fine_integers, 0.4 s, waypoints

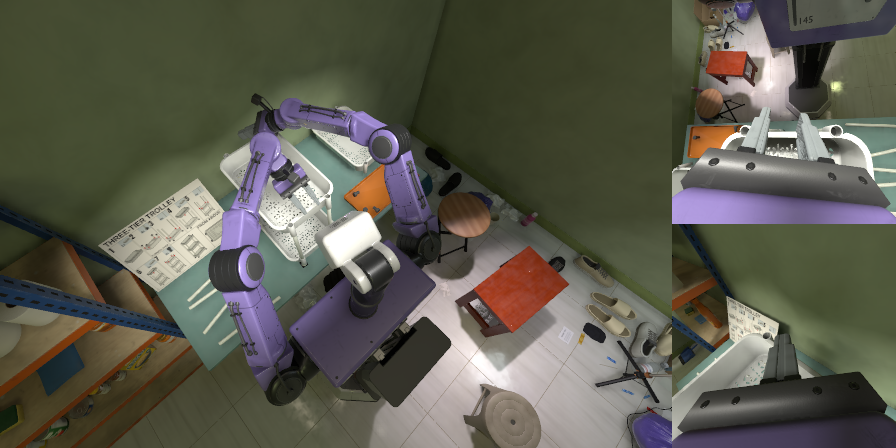R 735 -110 479, 63 63 -45, 71 -70 0, 0. L 378 -101 466, -59 -12 -80, 16 95 -26, 38. Base. Camera -21 129 1259, 34 -28 -90, -67 -74 -2
73471,-10993,47930,-21961,-9218,-13488,0,37779,-10129,46591,-3062,-24917,2620,3800,0,0,0

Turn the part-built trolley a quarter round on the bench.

73480,-10988,47916,-21960,-9217,-13487,0,37839,-9997,45930,-9491,-26026,994,3800,0,0,-3
